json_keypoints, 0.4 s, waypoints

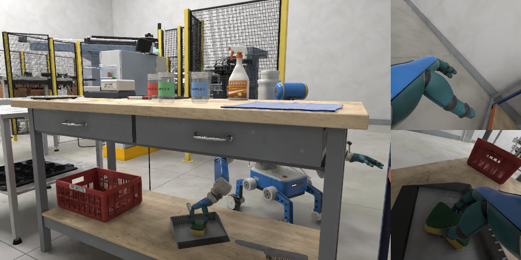R 277 -856 279, 22 -25 -94, -74 -67 0, 36, tips 16 14 125, 22 65 126, 4 65 126. L 569 182 496, 96 -7 -28, -3 -99 15, 92, tips 15 6 124, 21 -101 126, 4 -100 125. Base. Camera 1355 -1520 944, -85 51 -15, 52 86 0
{"right": {"points": [250.0, -826.2, 391.9, 297.4, -837.1, 278.7, 255.7, -874.9, 278.8], "thumb": [15.5, 13.7, 124.8], "index": [21.7, 65.1, 126.4], "middle": [4.5, 64.8, 126.4]}, "left": {"points": [454.7, 190.3, 530.3, 567.7, 126.4, 504.6, 571.1, 236.8, 487.8], "thumb": [15.3, 6.4, 124.0], "index": [21.0, -100.5, 125.6], "middle": [3.8, -100.2, 124.8]}, "base": [0.0, 0.0, 0.000]}

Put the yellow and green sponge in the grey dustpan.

{"right": {"points": [250.0, -826.2, 391.5, 308.9, -826.7, 278.2, 244.1, -885.3, 278.5], "thumb": [15.5, 0.3, 124.9], "index": [21.4, 91.7, 126.5], "middle": [4.5, 88.4, 126.7]}, "left": {"points": [454.6, 190.4, 530.4, 567.6, 126.2, 504.8, 571.1, 237.0, 487.9], "thumb": [15.2, 6.5, 123.9], "index": [21.0, -100.6, 125.6], "middle": [3.7, -100.0, 124.8]}, "base": [0.0, -0.1, 0.000]}
